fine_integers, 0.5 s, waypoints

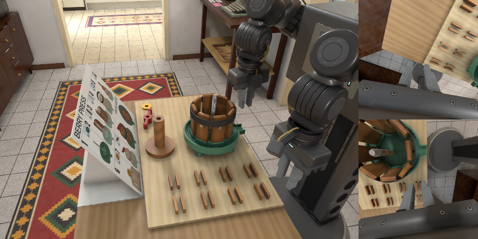R 407 -33 223, -7 -1 -100, -100 0 7, 16. L 480 257 217, 0 0 -100, 0 -100 0, 24. Base. Camera 850 540 672, -29 -75 -60, -93 36 1
40699,-3276,22250,21810,-21747,-679,1615,48043,25676,21682,31395,58,35,2392,0,0,0

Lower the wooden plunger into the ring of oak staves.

51194,-8037,22134,20973,-22727,-591,5614,48058,25643,21686,31400,57,34,2392,1,0,0
